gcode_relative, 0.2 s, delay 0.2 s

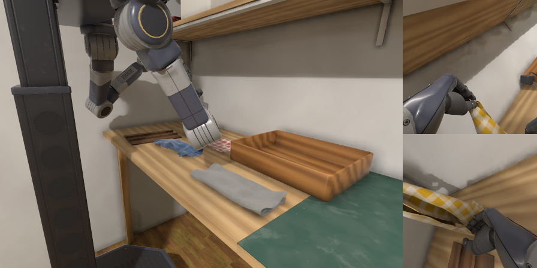R 460 237 832, -23 92 -30, 89 8 -44, 16, tips 15 31 124, 21 62 126, 4 63 125, -13 63 122, -27 65 109. L 495 257 1046, 58 -34 -74, -64 37 -67, 0, tips 15 -38 126, 20 -51 126, 3 -48 126, -13 -47 122, -28 -49 109. Base. Camera -116 -705 1070, 56 78 -27, 81 -58 1

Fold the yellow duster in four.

T1 G91 G1 X1.3 Y-0.2 Z-0.3 A0.0 B0.0 C0.0 S9.6
T1 M100 (thumb) -0.1 4.5 0.0
T1 M100 (index) 0.0 -4.9 0.0
T1 M100 (middle) 0.0 -3.9 0.0
T1 M100 (ring) 0.0 -3.7 0.0
T1 M100 (little) 0.0 -4.0 0.0
